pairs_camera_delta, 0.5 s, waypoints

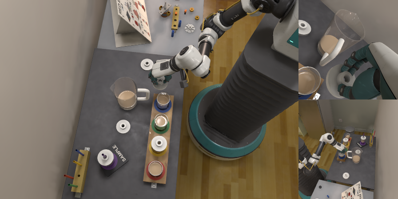R 48 -82 1200, 0 35 94, -100 -4 1, 22, tips 15 26 124, 24 62 126, 6 64 126, -10 43 56, -22 42 51. Base. Camera 1275, 0 -36 -93

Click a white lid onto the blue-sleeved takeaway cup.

position x=+12 y=+44 z=-10 rotation rx=-0.1 ry=-8.0 rz=-21.7 grip=-15 thumb thumb_x=+0 thumb_y=+12 thumb_z=-3 index index_x=-1 index_y=-7 index_z=-2 middle middle_x=+0 middle_y=-5 middle_z=-2 ring ring_x=+0 ring_y=+0 ring_z=+0 little little_x=+1 little_y=+0 little_z=+0 | base forward=+0 left=+0 turn_left=+0.0
